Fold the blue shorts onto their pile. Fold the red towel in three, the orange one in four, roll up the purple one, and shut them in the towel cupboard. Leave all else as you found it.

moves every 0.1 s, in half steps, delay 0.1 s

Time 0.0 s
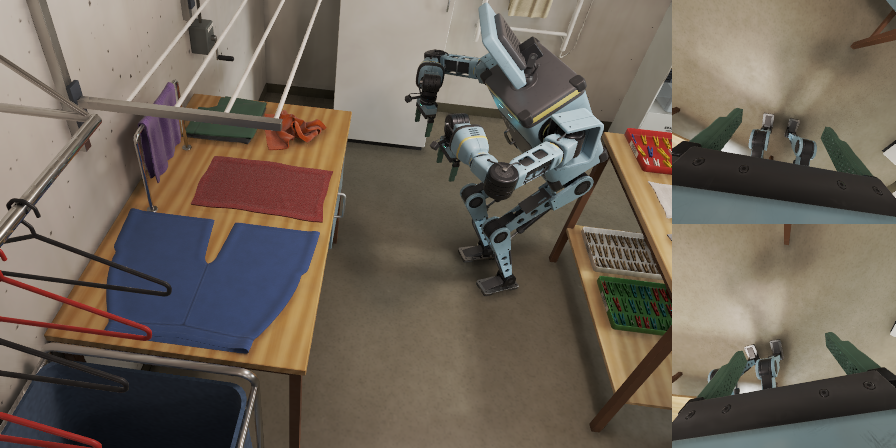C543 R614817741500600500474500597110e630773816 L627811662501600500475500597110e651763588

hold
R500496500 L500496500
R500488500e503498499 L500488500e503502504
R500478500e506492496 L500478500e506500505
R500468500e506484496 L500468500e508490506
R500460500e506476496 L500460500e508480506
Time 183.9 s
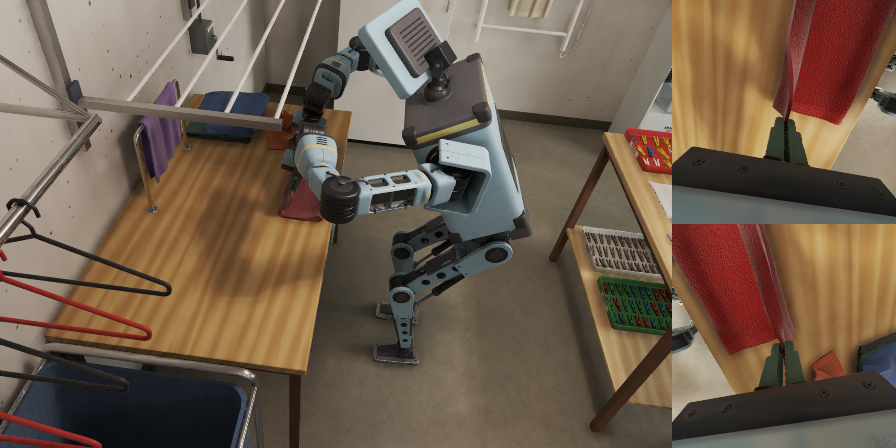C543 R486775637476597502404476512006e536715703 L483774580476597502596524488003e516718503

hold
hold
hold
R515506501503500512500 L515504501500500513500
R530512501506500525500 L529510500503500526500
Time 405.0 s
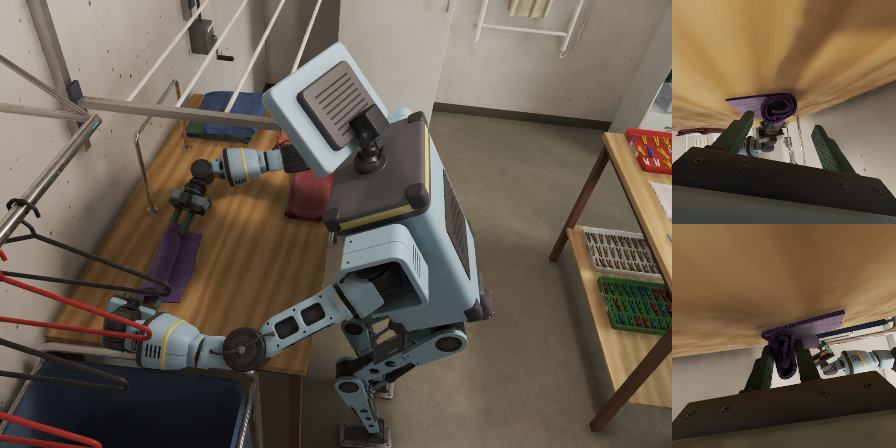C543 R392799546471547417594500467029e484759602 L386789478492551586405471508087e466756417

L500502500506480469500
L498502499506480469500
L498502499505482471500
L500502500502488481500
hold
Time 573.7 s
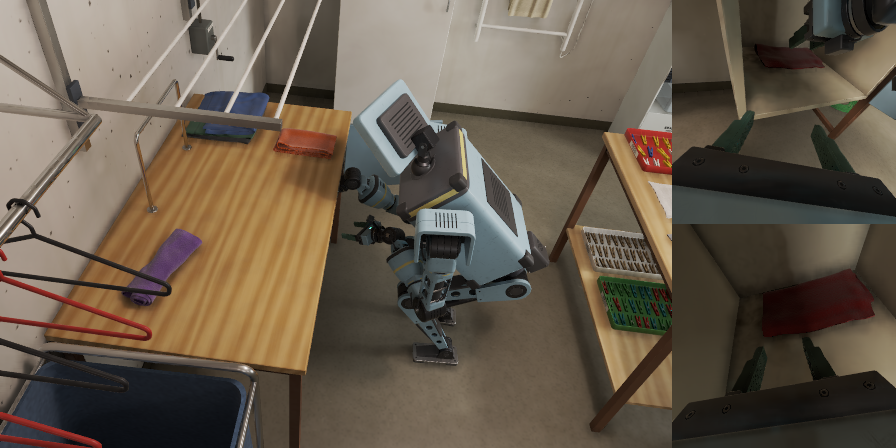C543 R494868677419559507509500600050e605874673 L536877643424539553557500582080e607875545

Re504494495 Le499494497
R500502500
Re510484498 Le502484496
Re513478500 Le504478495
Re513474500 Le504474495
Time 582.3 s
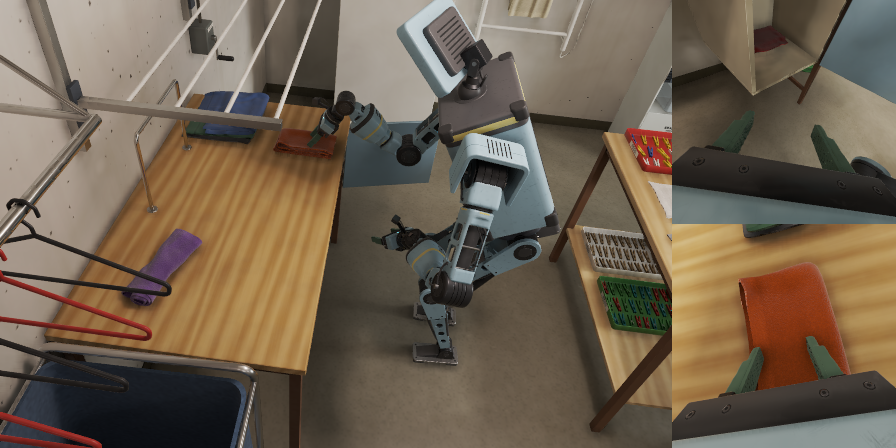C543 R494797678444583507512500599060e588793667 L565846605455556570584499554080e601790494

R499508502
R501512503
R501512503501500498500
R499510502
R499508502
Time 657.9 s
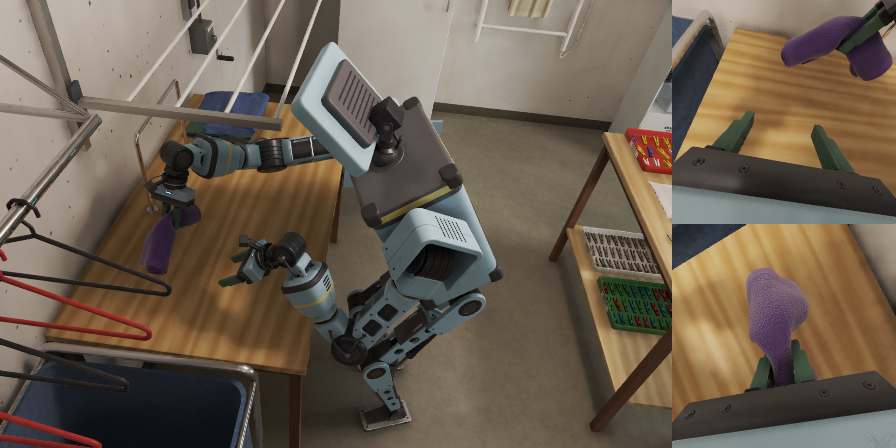C543 R398773525486593465407499536021e464747586 L444772489423562518523500597080e528797451

B477482486
B471477483
B466474480
B462471477
B459468475
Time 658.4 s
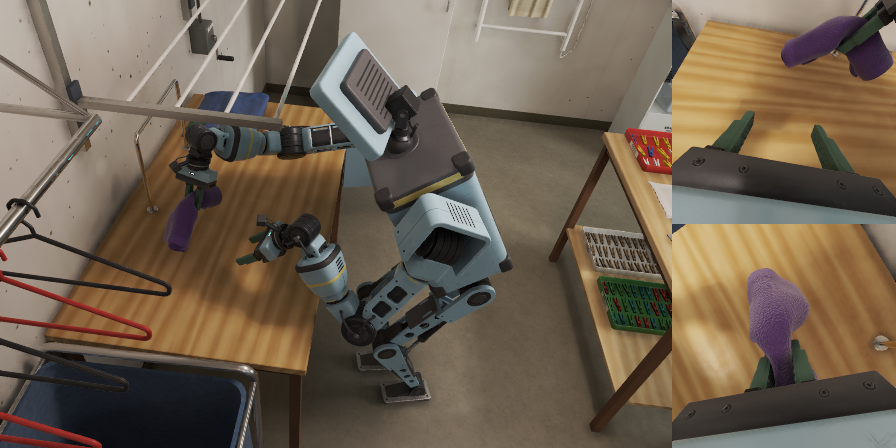C543 R411772550484593466409499541020e479747604 L454772511425562523529500596080e536797466

R502498501500502500500 B456466474
B454465473
B454465472
B454465472
R498500499 B454465472
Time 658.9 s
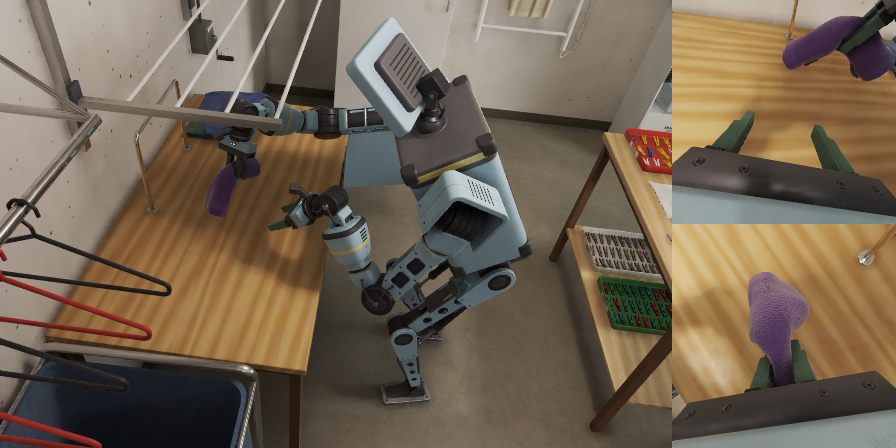C543 R435772589480593468414499551020e508747635 L474772545427562531539500592080e550797492

R500500500500502500504 B455466473
B457467475
B461470477
R498500499 B466474479
B471477482
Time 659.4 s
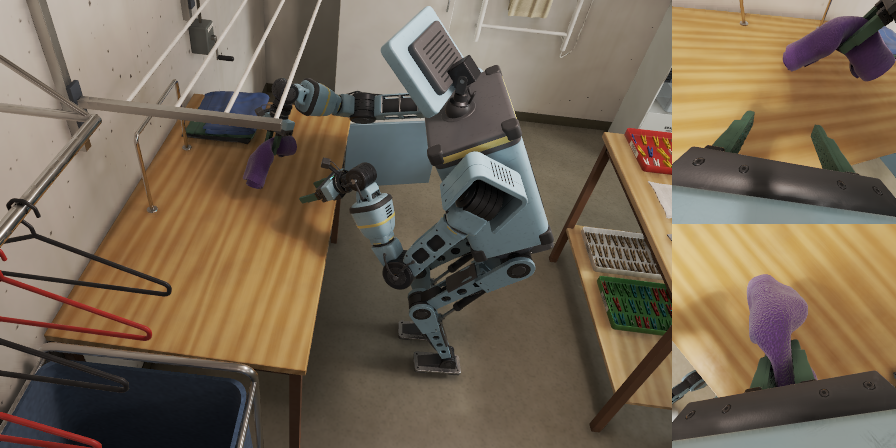C543 R462772623477593470419499559020e539747662 L497772576431561537548500588080e568797517

B476481485
B481485489
B487490492
B494495496
hold
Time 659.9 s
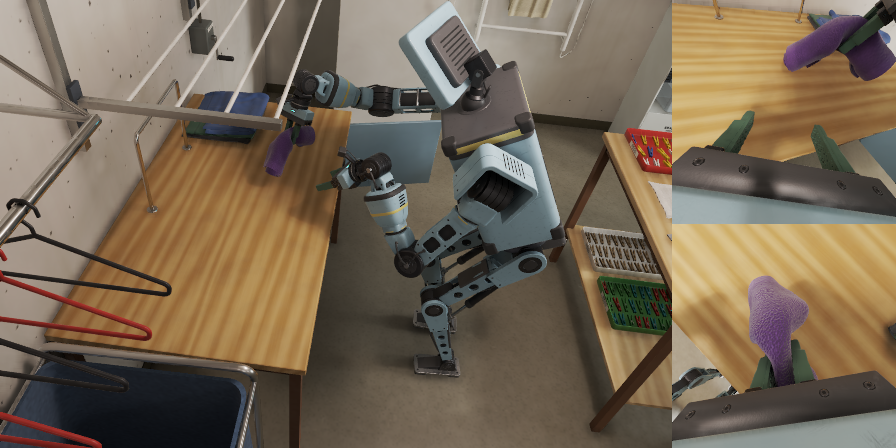C543 R475772638476593471422499563020e557747676 L508772590432561540551500586080e578797528

hold
hold
hold
hold
hold
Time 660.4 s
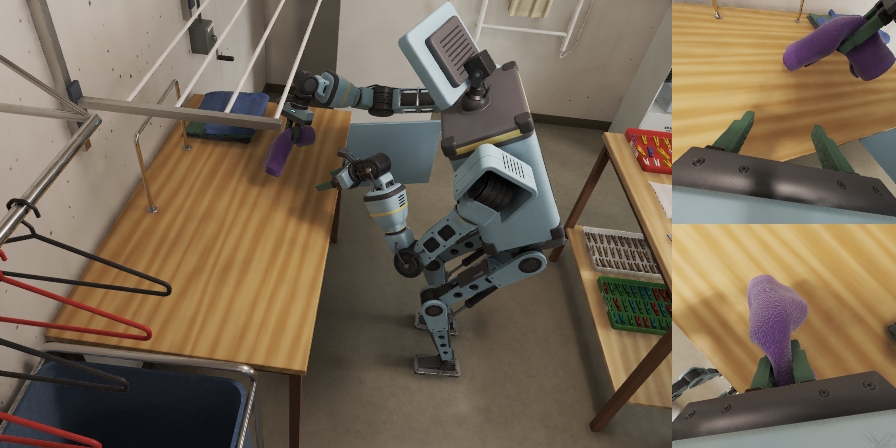C543 R475772638476593471422499563020e557747676 L508772590432562541552500586080e578797529

hold
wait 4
R530500507500500500500 L504500500
R559500515500498500500 L512502499
R571502518 L516502499500502500500
R571502518500498500500 L516502499
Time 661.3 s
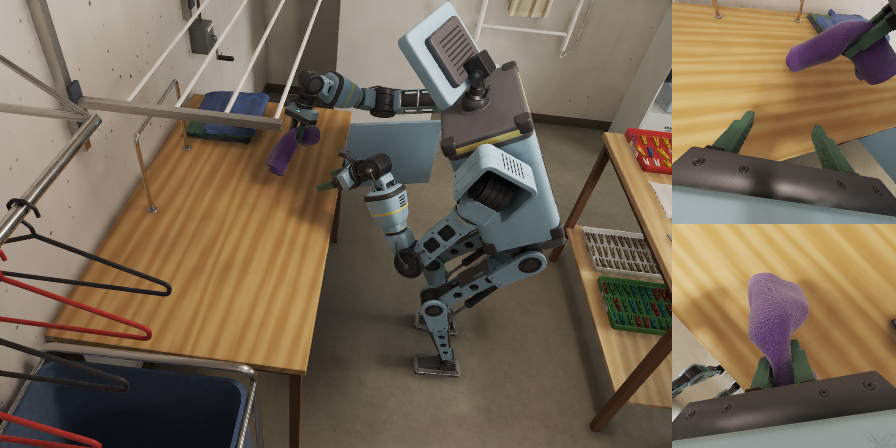C543 R481772639476593471421499562020e560751681 L509772589432562541552500586080e578797529

R569502517501498498500 L512504497500502500500
R569500517499498497500 L512504499
R569500517498498499500e540510556 L513502500
R571502518500496500500e543504560 L514502498500502500500
R571502518e542502555 L514502498
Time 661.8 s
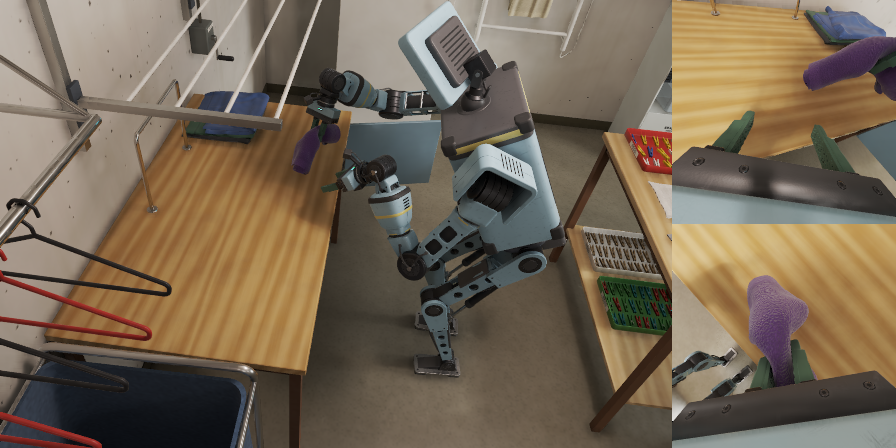C543 R500772644477593470420499560020e571759694 L513773589433562542553500585080e581798527

R570502515499498497500e542494555 L514502498
R570502515499496497500e544494552 L513502500500502500500
R571502518 L513504500
R567504516500498500500 L519508498500502500500
R564506515500498500500 L523512498500502500500
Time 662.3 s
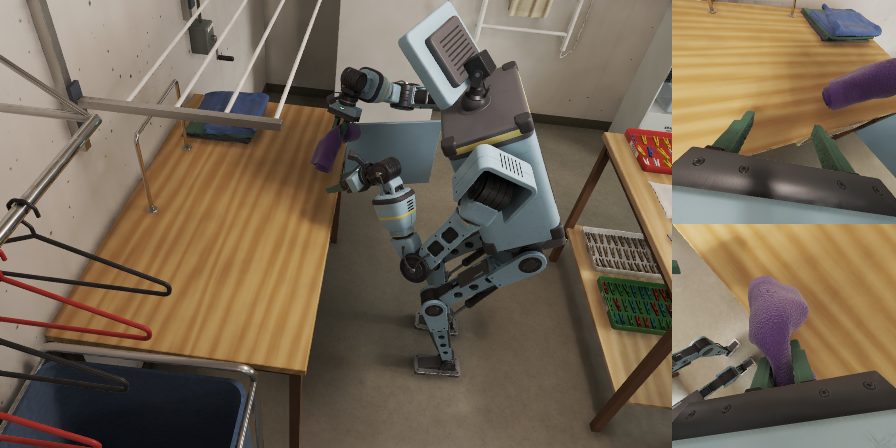C543 R519773648478593469418500558020e583759708 L517773589434561543554500584080e583799526

R563508512 L523514498500504500500
R562508514501498498500 L523516498500504500500
R562508514501496498500 L526516497500504500500
R562508514 L526514497501504498500
R563508512500498500500 L523514498501504498500
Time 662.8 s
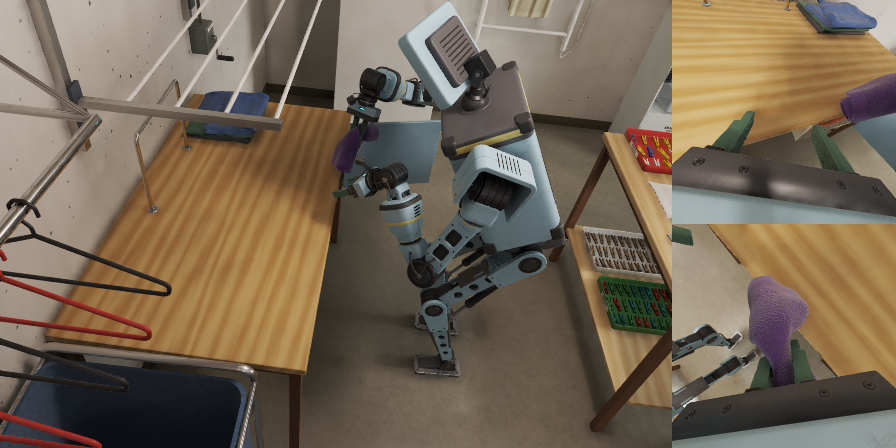C543 R536775652479593469417500556020e596760717 L523777588435561545557500582080e589802522

R562508514500498500500 L523514498500504500500
R562508514 L523516498
R558508512500498500500 L523514498500504500500
R537504506 L514508498
L504502500
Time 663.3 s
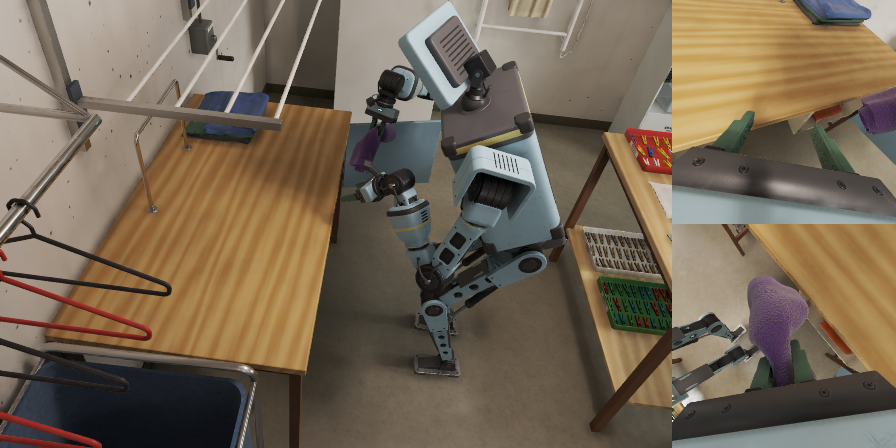C543 R553777655479593469417500556020e612756725 L529781587437561547560499580080e596804519

hold
R497502501500498500500
hold
R502500501500498500500
hold
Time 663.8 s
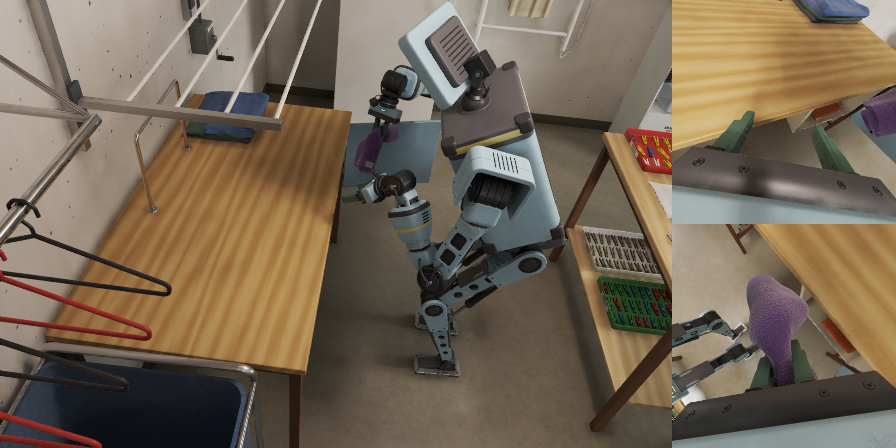C543 R554777656479593469416500555020e613755726 L530781587437562548560499580080e596804518

hold
R501528503 L509516491499502502500
R502556505497502501500 L517532482
R506566507496502503500 L522536477499504502500
R506566507496502503500 L522536477501504503500
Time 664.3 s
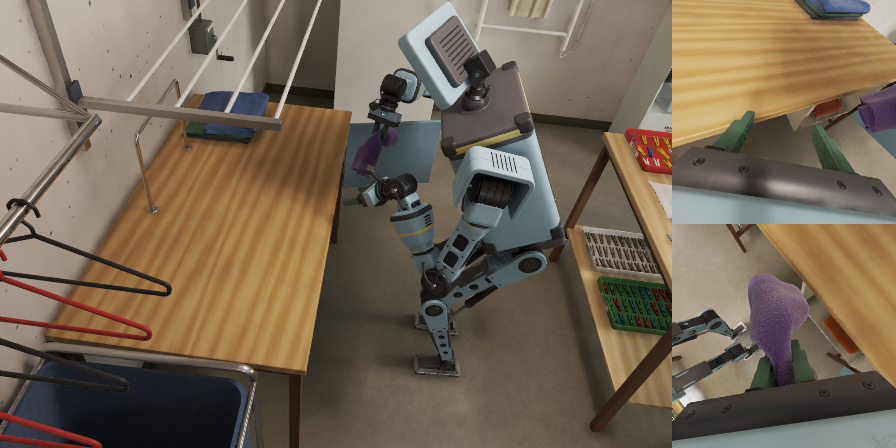C543 R555783656479592468417500555020e617756726 L532785585437561548561500579080e600804514

R506566507496504503500 L522536477502504501500
R504566506496504503500 L521536479502504501500
R504566506496504503500 L523536480501504503500
R506566507 L523536480501504503500
R506566507498504504500 L521536479
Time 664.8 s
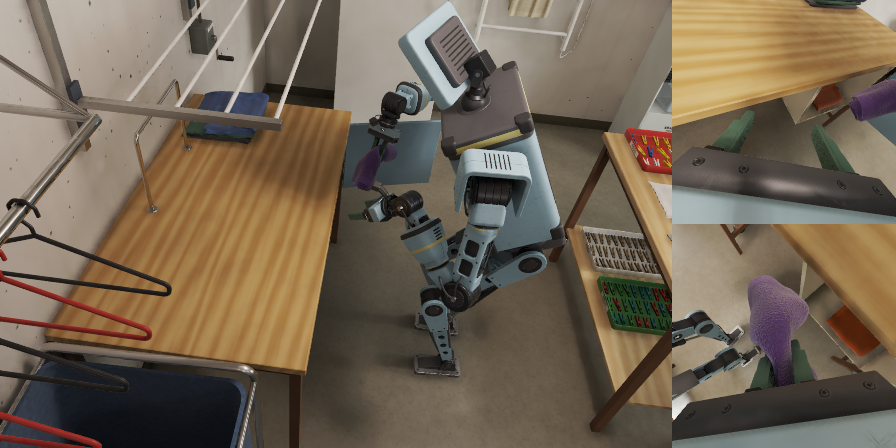C543 R556801658476591466418500558020e627758727 L538794579438560551564500577080e614803501

R504564506496506503500 L521534479502504501500
R501556503496516503500 L517530482
R499546502496526503500 L512524484
R497542501498530504500 L509520486
R497542501497532505500 L509520486499502502500
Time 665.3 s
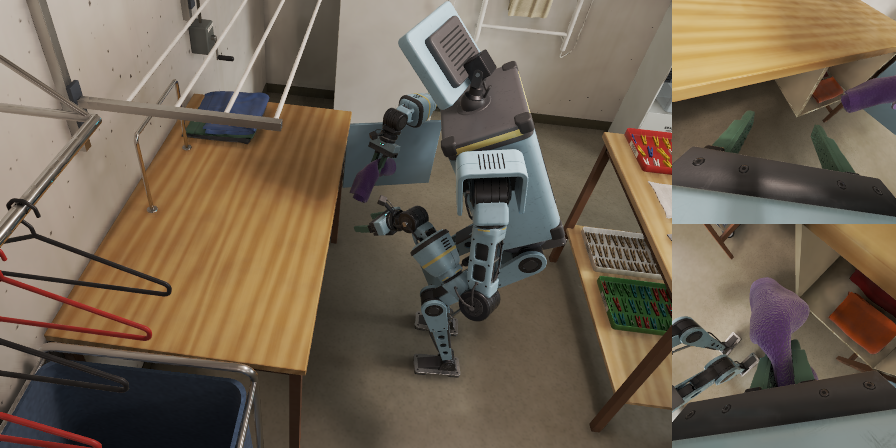C543 R557817659470589466425500566020e634762726 L542803574439559553566500575080e624799491

R498542499496532505500 L509520486
R499542502496532503500 L509520486502502501500
R499542502498532504500 L509520486
R498540499498532504500 L509518486
R494526495496532505500 L506512492
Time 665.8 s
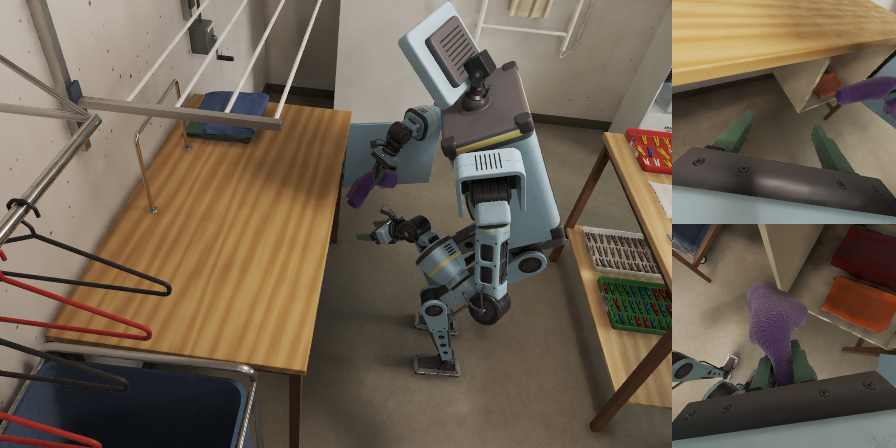C543 R557829659459587474447500585019e640770720 L545808570439558554567500575080e629796485

R491512491494532504504 L502506496
R491506491494532504500 L499504497
R491504491495532502500
R492504489493534501500 L501502498
R490504489494534504500 L504502497
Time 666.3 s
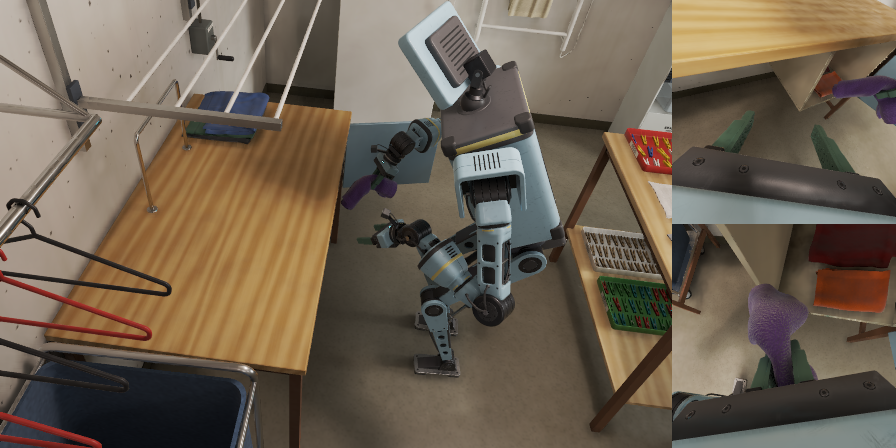C543 R555833657450585483473503596019e645781711 L545810569439558554567500575080e631795484

R490504489494534504500 L502502496
R492504489494532504500 L501502498
R491504491494532504500
R491506491495532502500 L501502498
R495504496496520500500 L501502498
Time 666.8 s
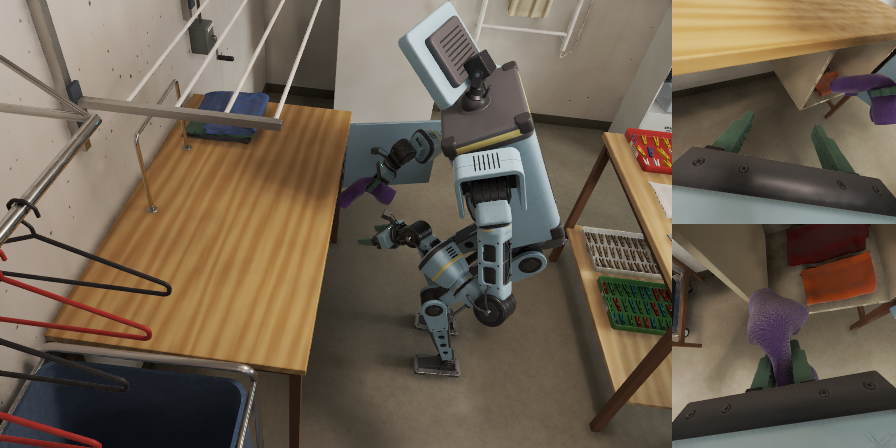C543 R552834654444583494503509600019e649792697 L546811568439558554567500575080e631794483

R499500497
R500500500500502500500
hold
hold
hold
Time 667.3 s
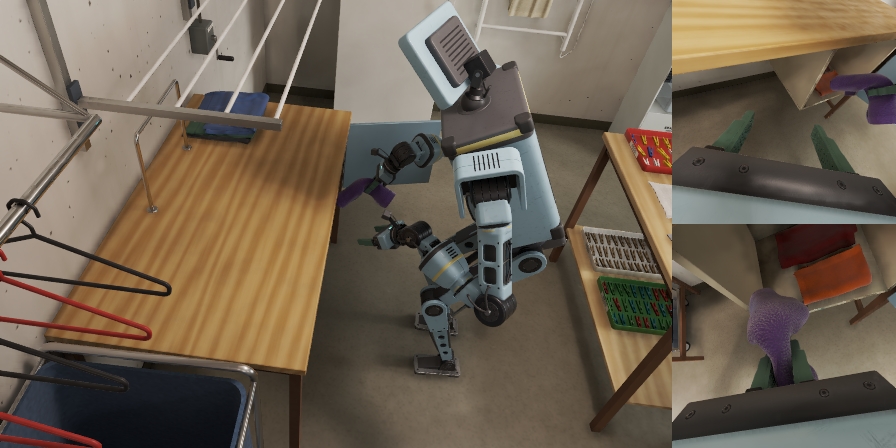C543 R552835653444583498511510599019e649794693 L546811568439558554567500575080e631794483

hold
hold
hold
hold
hold
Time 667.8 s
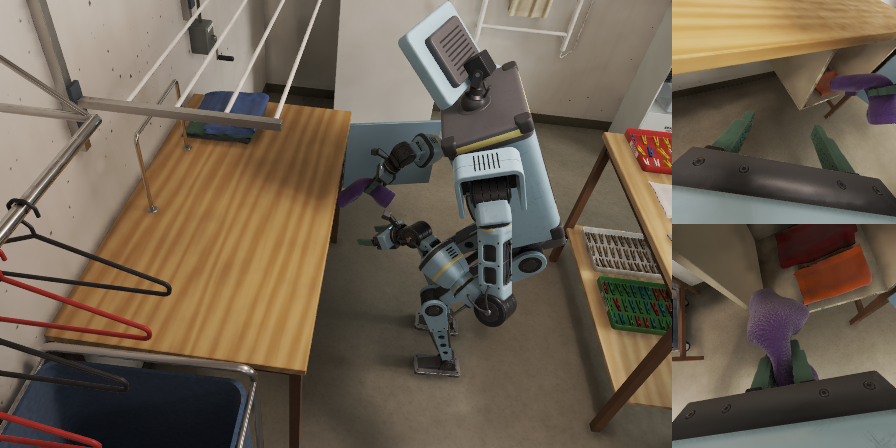C543 R552835653444583498511510599019e649794693 L546811568439558554567500575080e631794483

hold
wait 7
L500502500
R502508501e507512490 L500510500e501506498
R503522499e511528481 L502522501e501518498
R503536499e513542477 L503536499e503532499
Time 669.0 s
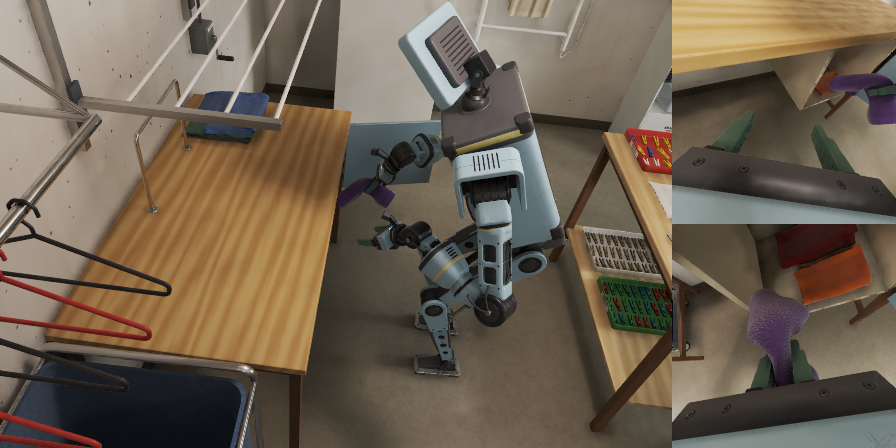C543 R552835654444583498511510599019e649795692 L546812568439558554567500575080e632794483

R500546500e512550475 L500546500e504538502
R500554500500502500500e512550475 L500554500e504540502
R500552500e510548478 L500550500e504538502
R500542500e508544484 L500542500e502538501
R500538500e507542486 L500538500e499538502
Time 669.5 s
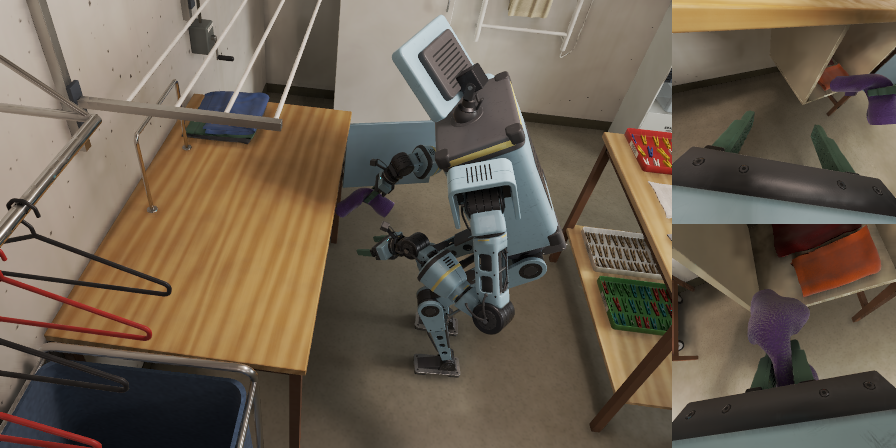C543 R552848653444583498512510599019e652807687 L546825568439558554567500575080e633804483

R500538500e504542486 L500540500e500538500
R500542500e505542485 L500542500e502538501
R498542499e505542485 L500540500e501538503
R500540500e504542486 L500540500e501538503
R499540502e504542486 L498542499e500538500
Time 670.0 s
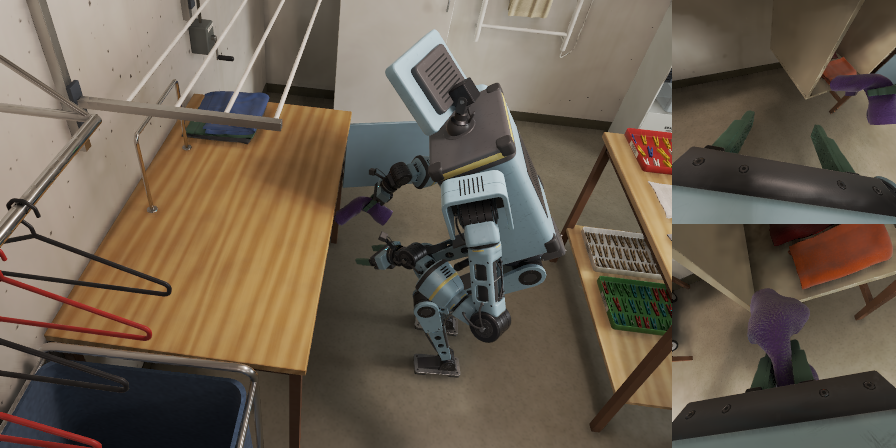C543 R552860653444583498512510599019e654819683 L546836568439558554566500575080e633814483

R500540500e506544483 L498542499e500538500
R498536499e506544483 L500536500e499538502
R497526501e503542484 L500526500e497540501
R497512501e505528485 L498512499e497524501
Re504510486 Le499508502
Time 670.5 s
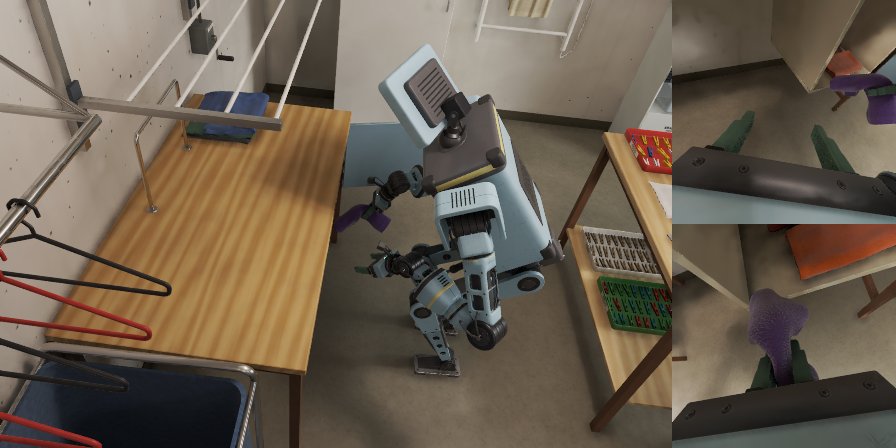C543 R552869654444583498512510599019e655830680 L546846568439558554566500575080e633825483

hold
hold
hold
hold
hold
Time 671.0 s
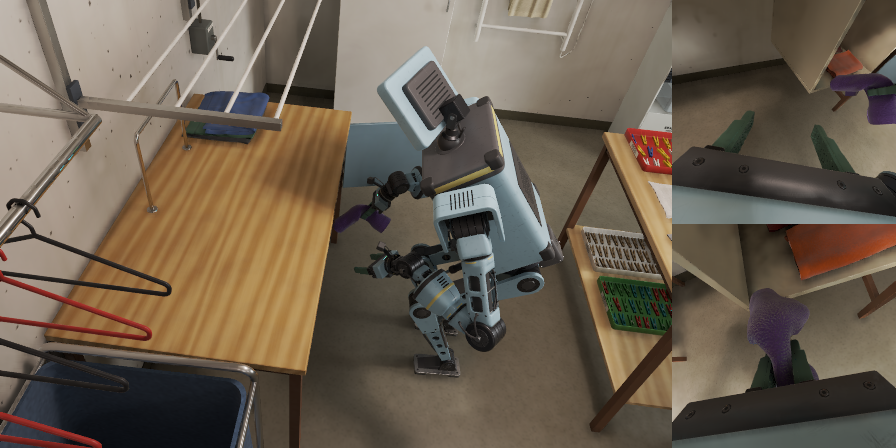C543 R552869654444583498512510599019e655832678 L546846568439558554566500575080e633825484

hold
hold
hold
hold
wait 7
R479500497495504502500
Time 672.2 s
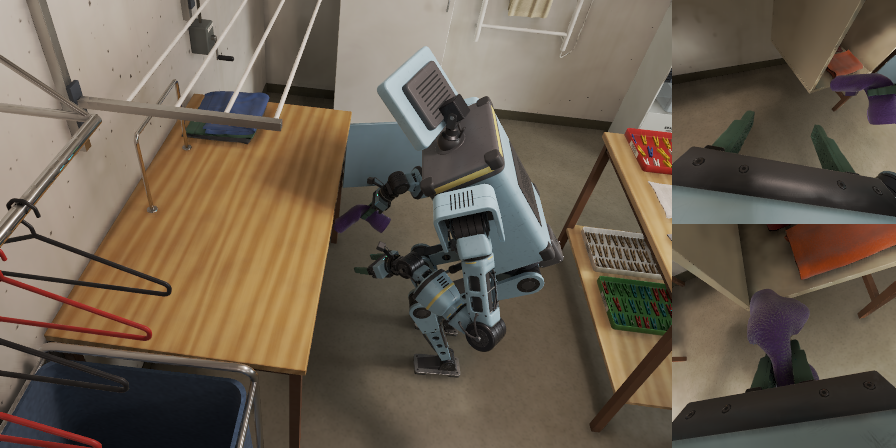C543 R552870653444583498512510599019e655832678 L546846568439558554566500575080e633826484

R460500496488506503500
R451500497486508502500
R452502495486508502500
R452500495488508503500
R452500495488506503500
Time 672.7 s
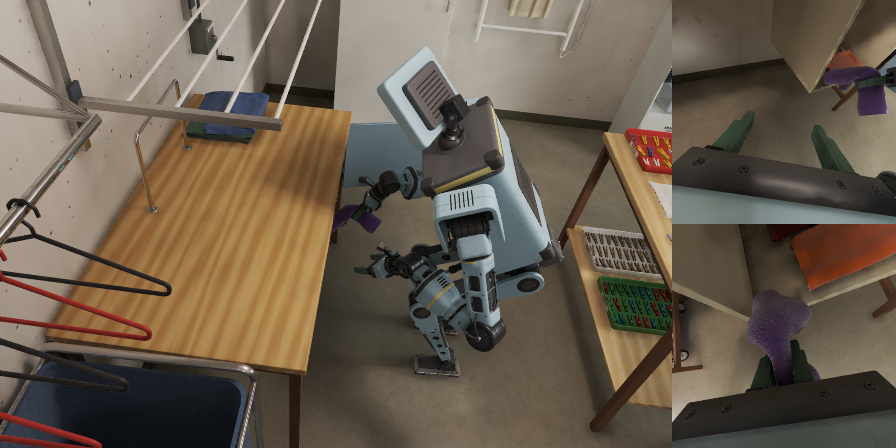C543 R541870652442581493516520597019e647835676 L546846568439558554566500575080e633825484

R448500498488504501500
R446502501491504500500
R445502503493504501500
R446502501493502501500
R445502500493502501500
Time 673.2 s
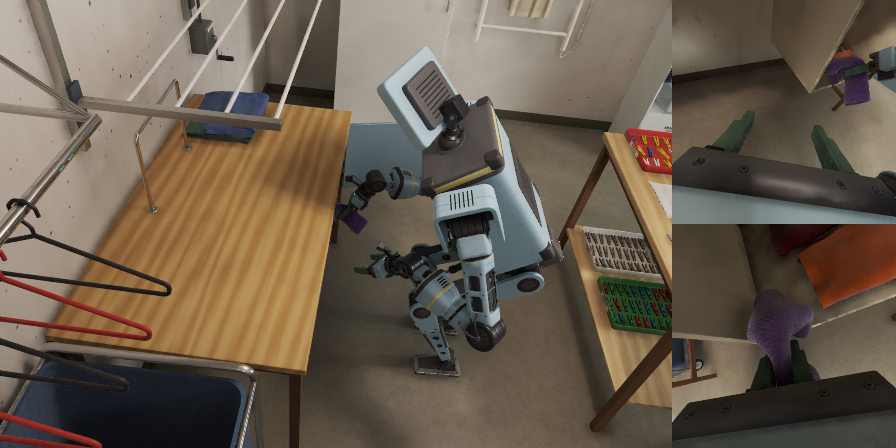C543 R526871652441580489519528594019e635837674 L546846568439558554566500575080e633825484

R445502500493502501504
R445502500
R446502501496502500500
R445502503493502501500
R448502502493502501500
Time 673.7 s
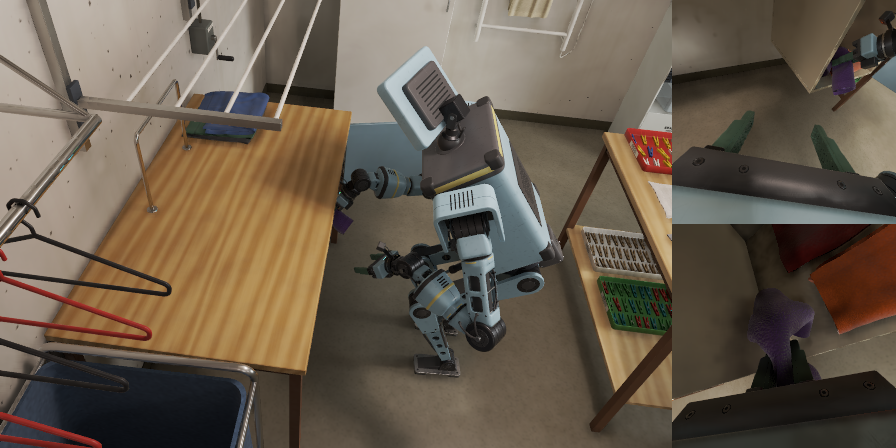C543 R511872653441579486520532593018e620838673 L546846568439558554566500575080e633825484

R469500501496502500500
hold
hold
R500500500
hold
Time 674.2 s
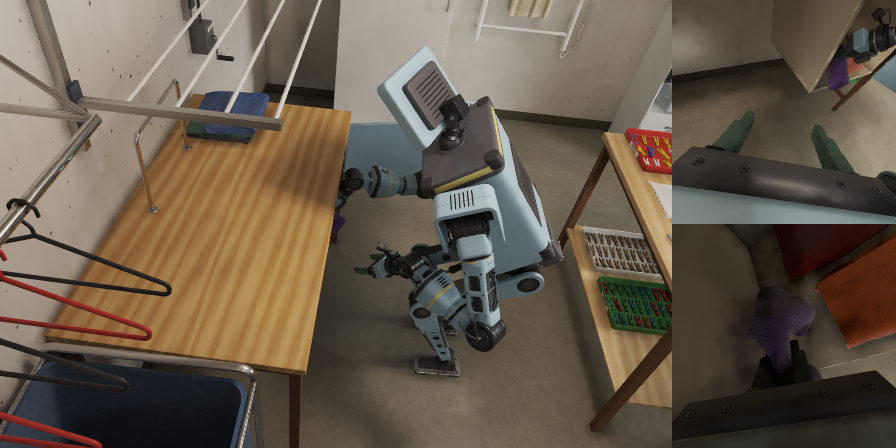C543 R506872653440579484521534592018e614837672 L546846568439558554566500575080e633825484

R500500500497500501500
R493500501
R474502503
R457504502496500498500
R450504503
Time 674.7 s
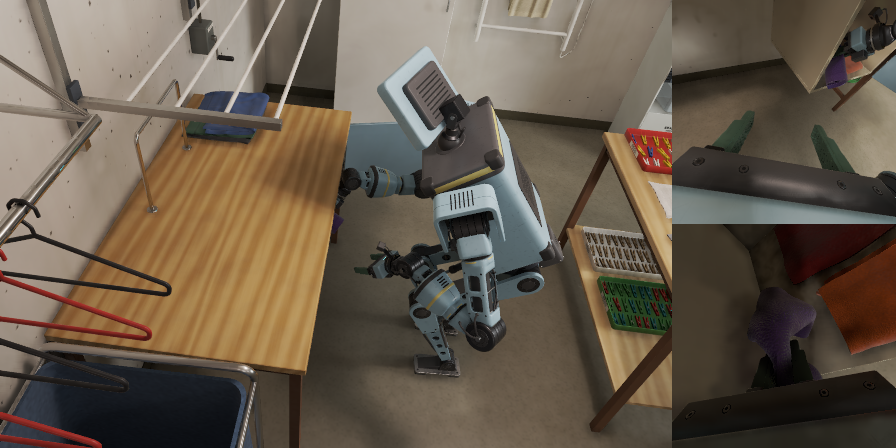C543 R502872653440579483520535591018e612837672 L546846568439558554566500575080e633825484

R449502505496500500500
R450502503
R452502504496502500500
R452502504496502500500
R458502505496500500500
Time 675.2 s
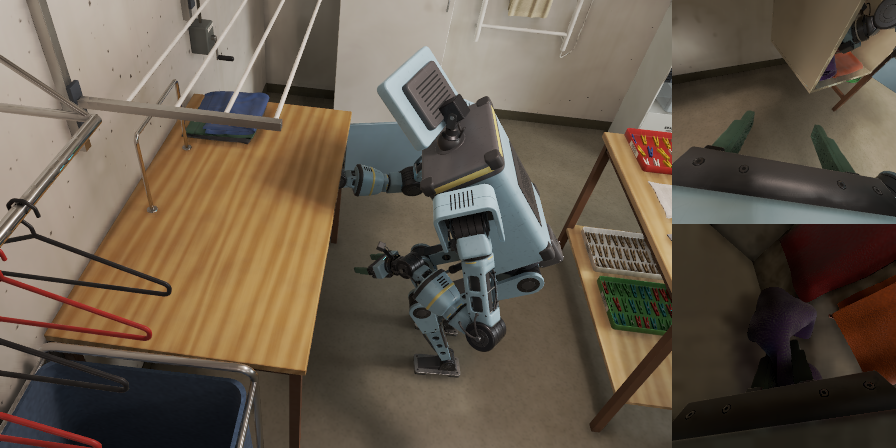C543 R488873654441578481521537590018e598833671 L546846568439558554566500575080e633825484

hold
R496500500
hold
hold
hold
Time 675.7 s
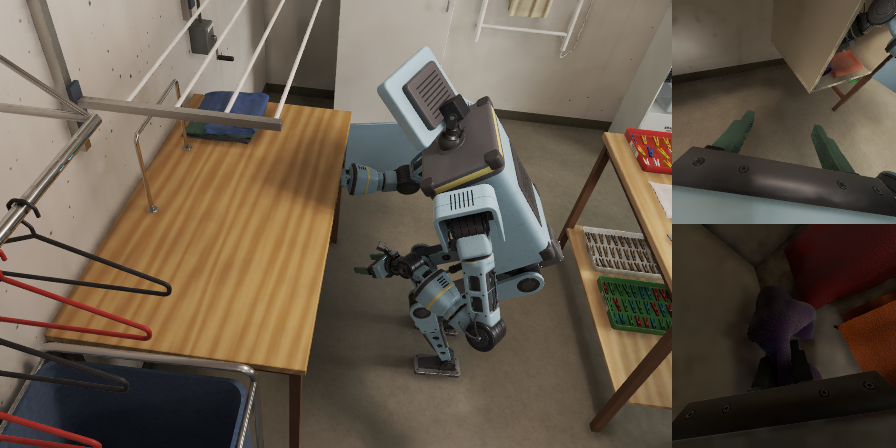C543 R484874655441578480520538590018e593831670 L546846568439558554566500575080e633825484

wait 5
R499506502499500497500
R499514506498498495500
R498518508498496495500
R500520509498496495500
R499518506498496495500
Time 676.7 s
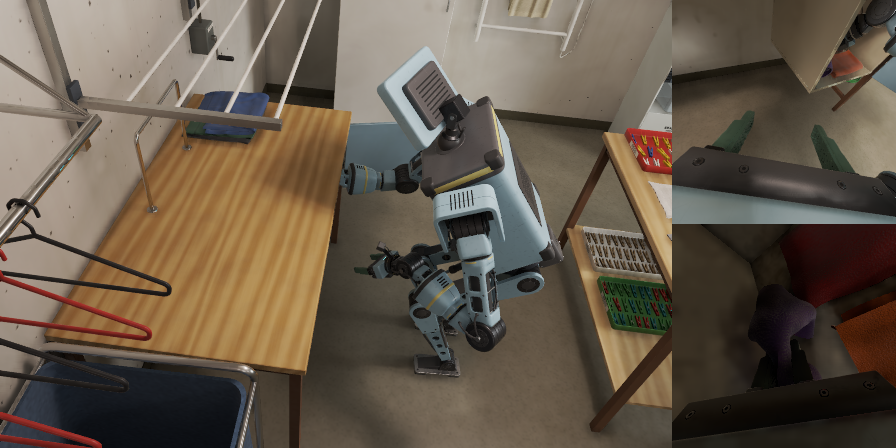C543 R484876656444580479520538590018e592830671 L546846568439558554566500575080e633825484

R499516506498496495500
R500518509498496495500
R502520510499496493500
R499518511499496493500
R499518511500494496500
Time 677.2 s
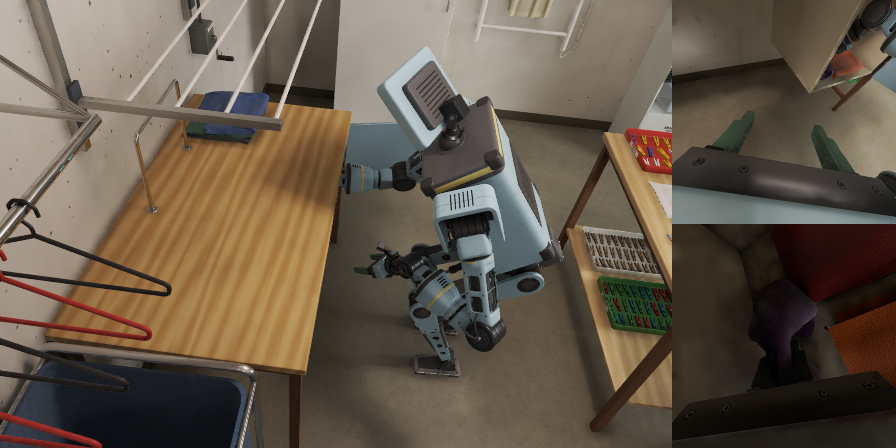C543 R484882658449583477519537591018e588828672 L546846568439558554566500575080e633825484

R502520510500494496500
R502518510500494496500
R499516506501496494500
R500516504501496494500
R501514503503496495500
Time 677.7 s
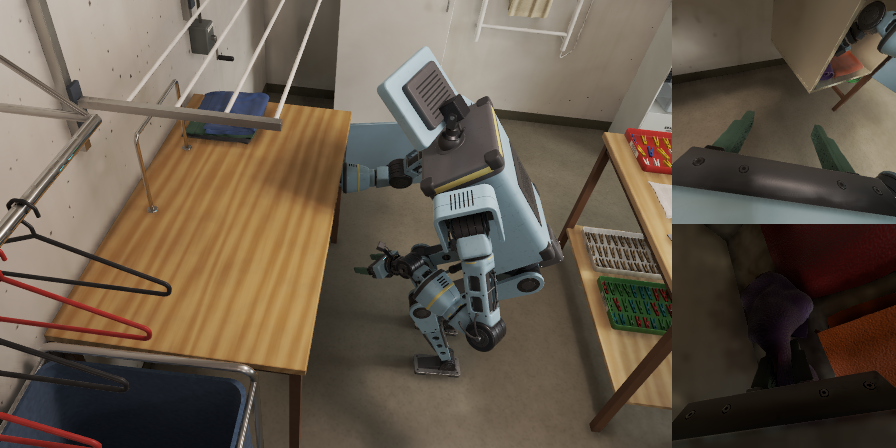C543 R484887661455586475517536592018e585826673 L546846568439558554566500575080e633825484

R501514503503496495500
R501514503502496496500
R501512503502496496500
R499508502
hold
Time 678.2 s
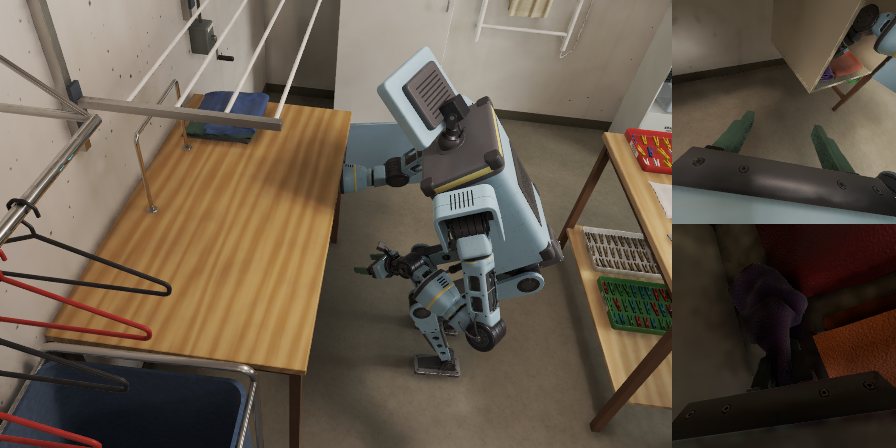C543 R485890662459588475515533593018e581824672 L546846568439558554566500575080e633825484

hold
hold
R502502492500496500500
R499502484500494500500
R499504479498494499500
R499502479497494501500
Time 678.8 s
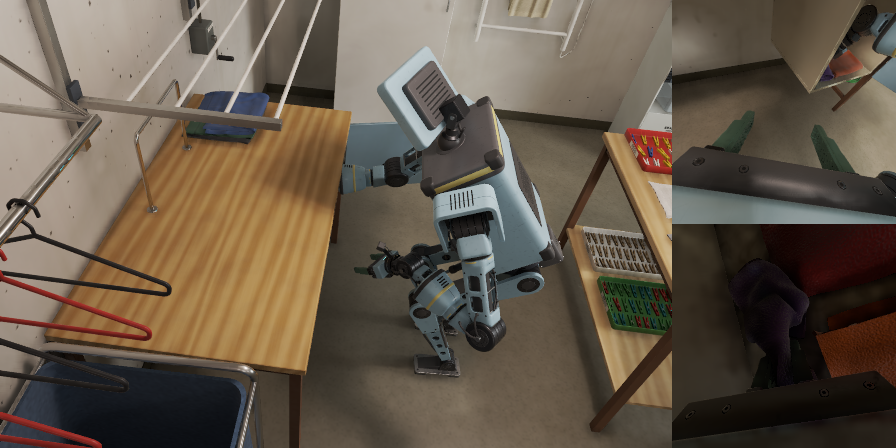C543 R484891660460588475513533594018e581823672 L546846568439558554566500575080e633825484

R499502479497492501500
R499502479498492499500
R499502479498492499500
R500504482497494501500
R499502488497496501500
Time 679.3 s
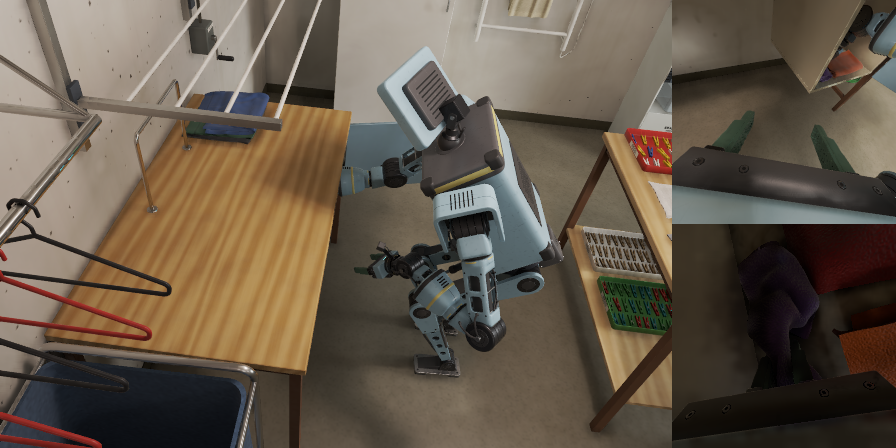C543 R484892655462588471508535594018e579823670 L546846568439558554566500575080e633825484

hold
hold
hold
R500500500500498500490
R500500500500500500510
R501500498500500500506
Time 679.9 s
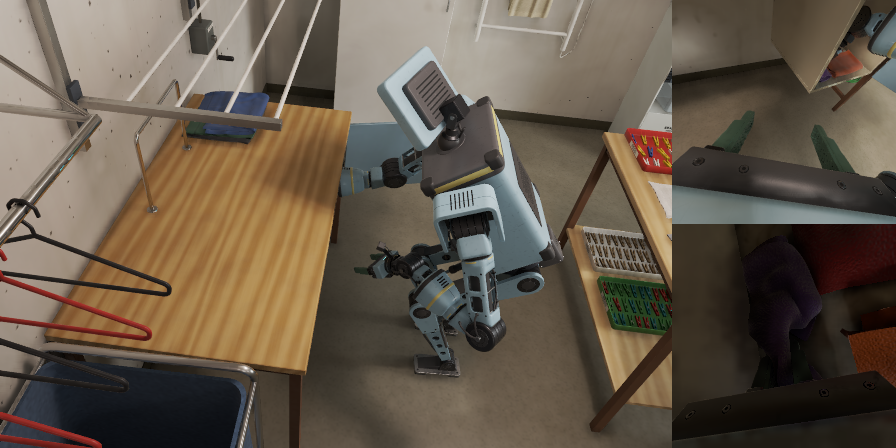C543 R484892653462587469506536593017e578822669 L546846568439558554566500575080e633825484

R501500498500500500511
R500498500
R500498500499500502515
R502498501
R501496503500500500508
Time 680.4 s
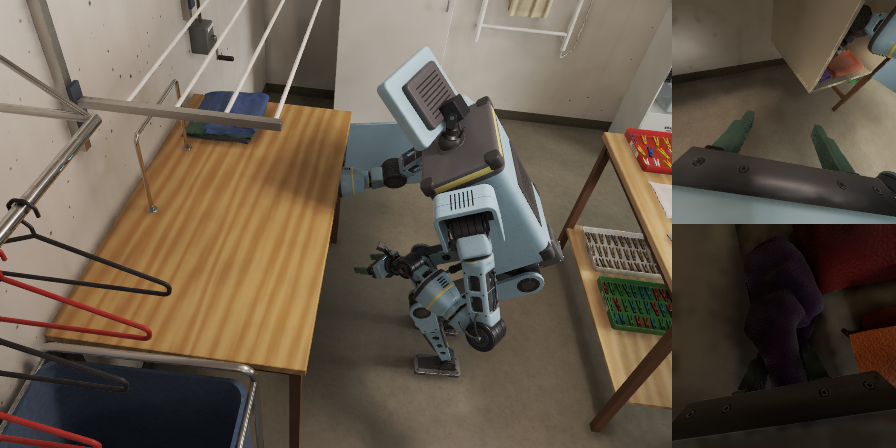C543 R484891653462587469506536593042e579823669 L546846568439558554566500575080e633825484

R499494502500500500500
R499494502499500502508
R501496503
R501496503502500501508
R499494502502500501500
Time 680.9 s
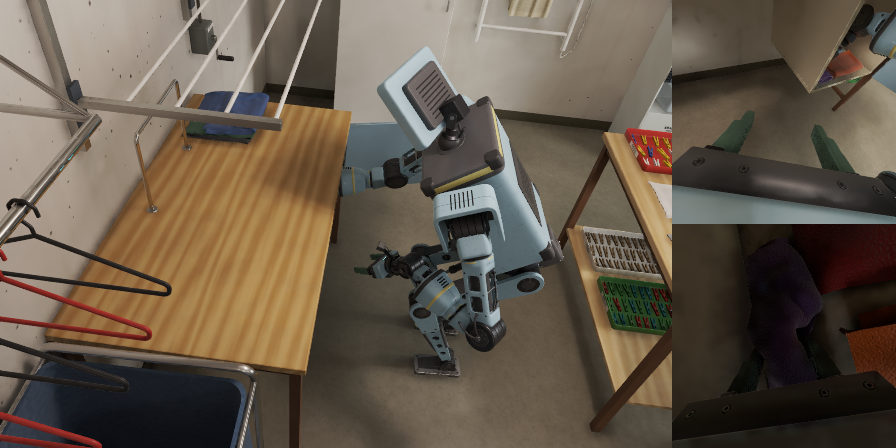C543 R484890654461587469506536593058e580823670 L546846568439558554566500575080e633825484

R501494503501500503500
R504484506499502506500
R509472509500504509504
R511464510502504510500
R511464510503504512500
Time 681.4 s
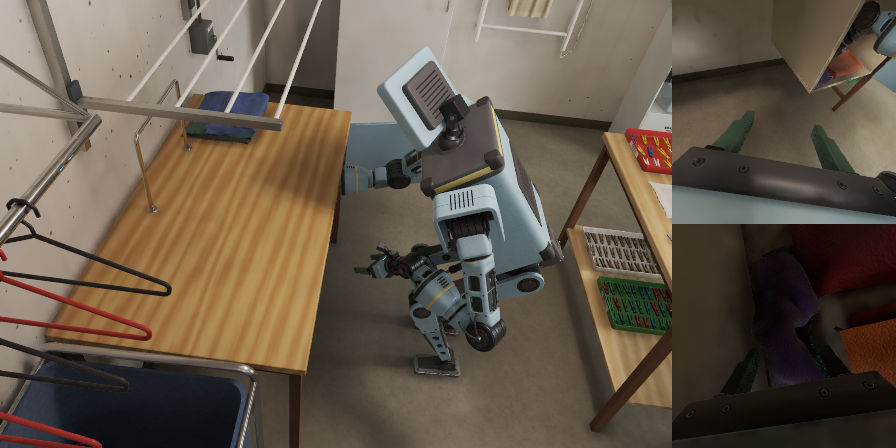C543 R485886655457585470506536593070e584826672 L546846568439558554566500575080e633825484

R510466511503504512500
R511468510503504512500
R518468509507506512500
R531472506511506514503
R536474504512506517500
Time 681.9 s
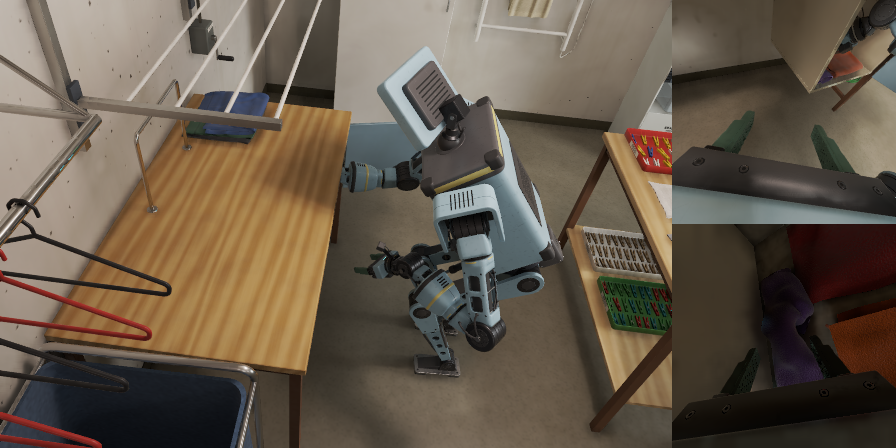C543 R488877658446581476506532594070e595830675 L546846568439558554566500575080e633825484

R536474504514508518500
R536472504514508518500
R534472503513506515500
R521484503508504511500
R506494501
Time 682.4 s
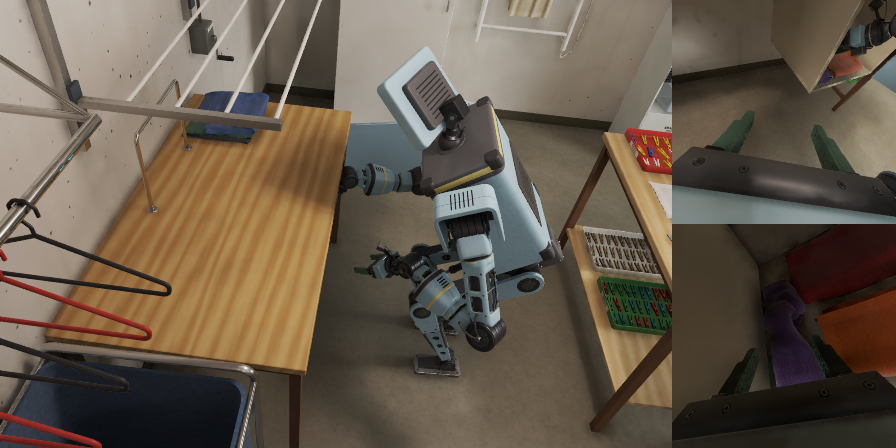C543 R498869658433574489508522597073e610836675 L546846568439558554566500575080e633825484

L499500502
hold
R504500500500498500500
R530494507505496504500
R557486516509494509500
